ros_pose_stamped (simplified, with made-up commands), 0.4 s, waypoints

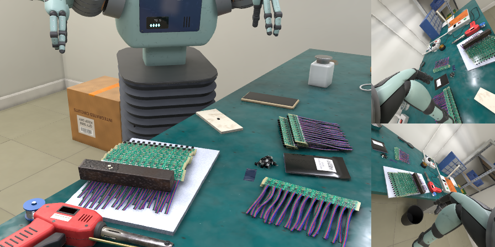R 479 -292 213, 0 0 -100, 100 0 0, 74, tips 13 -10 103, 15 89 104, 3 64 100. L 515 146 243, 0 0 -100, -100 0 0, 81, tips 13 10 103, 18 -89 104, 3 -90 105. Camera 1371 -206 392, -90 19 -39, 20 98 1
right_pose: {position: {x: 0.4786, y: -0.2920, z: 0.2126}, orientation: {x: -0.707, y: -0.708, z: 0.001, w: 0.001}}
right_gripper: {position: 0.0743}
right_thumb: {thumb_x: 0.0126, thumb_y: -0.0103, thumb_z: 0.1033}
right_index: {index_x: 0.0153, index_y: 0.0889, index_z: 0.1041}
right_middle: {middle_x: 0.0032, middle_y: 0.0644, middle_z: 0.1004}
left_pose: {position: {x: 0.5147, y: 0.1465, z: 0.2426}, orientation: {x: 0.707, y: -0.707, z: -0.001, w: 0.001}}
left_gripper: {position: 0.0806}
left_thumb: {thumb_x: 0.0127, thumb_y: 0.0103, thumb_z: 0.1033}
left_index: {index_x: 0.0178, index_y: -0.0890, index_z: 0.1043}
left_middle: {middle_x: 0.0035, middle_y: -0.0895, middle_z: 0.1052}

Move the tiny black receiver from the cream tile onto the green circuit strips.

right_pose: {position: {x: 0.4786, y: -0.2919, z: 0.2126}, orientation: {x: -0.707, y: -0.708, z: 0.001, w: 0.001}}
right_gripper: {position: 0.0604}
right_index: {index_x: 0.0137, index_y: 0.0890, index_z: 0.1043}
right_middle: {middle_x: 0.0052, middle_y: 0.0361, middle_z: 0.0646}
left_pose: {position: {x: 0.5147, y: 0.1467, z: 0.2426}, orientation: {x: 0.708, y: -0.707, z: 0.000, w: 0.000}}
